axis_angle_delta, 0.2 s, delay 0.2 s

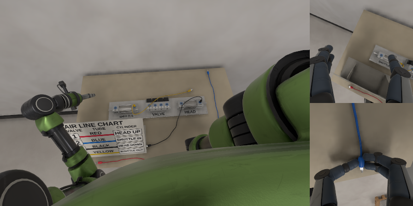R 29 -493 852, -4 -16 -99, -25 -95 17, 9, tips 0 -14 129, 12 11 131, -12 13 131. L 490 247 1174, 47 13 -87, 9 -99 -10, 126, tips 0 75 145, 12 -74 147, -12 -74 147. Base. Head -19 67. Camera 87 -19 1822, 38 -13 -92, -32 -95 0

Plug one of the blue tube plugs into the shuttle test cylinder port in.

right position: 0.1 0.0 0.6; gripper: 0.0; thumb: 0.0 0.7 -0.4; index: 0.0 -0.5 -0.3; middle: 0.0 -0.6 -0.3
left position: 0.0 0.0 0.0
base: 0.0 0.0 0.0
